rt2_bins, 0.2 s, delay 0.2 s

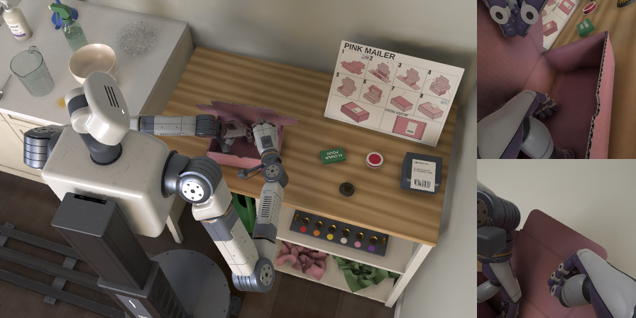R 456 -266 970, 71 35 -62, 56 27 79, 0, tips 14 43 123, 22 52 126, 4 53 124, -13 51 122, -28 53 109. L 470 -185 817, 1 0 -100, -73 69 -1, 73, tips 15 -2 124, 21 -90 126, 4 -89 125, -13 -91 121, -28 -93 108. Base. Camera -504 -559 2399, 49 19 -85, 26 -96 -7

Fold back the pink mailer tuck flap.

0 149 129 127 128 128 128 254 128 128 128 128 128 128 128 128 128 128 128 128 128 128 128 128 128 128 128 128 128 58 128 127 128 128 128 128 128 128 128 128 128 128 128 128 128 128 128 128
